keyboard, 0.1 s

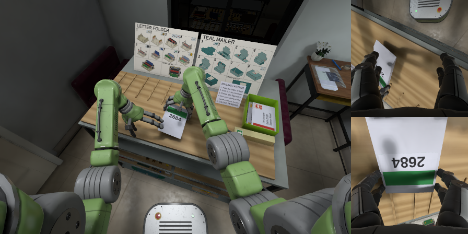R 11 641 486, -26 96 6, -92 -26 28, 115, tips 18 -67 146, 18 64 146, -18 65 147, -18 -66 146. L -133 618 367, 42 91 -7, -91 41 -7, 126, tips 18 74 147, 18 -74 147, -18 -75 146, -18 74 147. Base. Head 0 55. Camera 720, 0 82 57, 100 0 0

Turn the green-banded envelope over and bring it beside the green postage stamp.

R> r6 i1 q1 j6 x15 L> d8 r5 w3 i1 l6
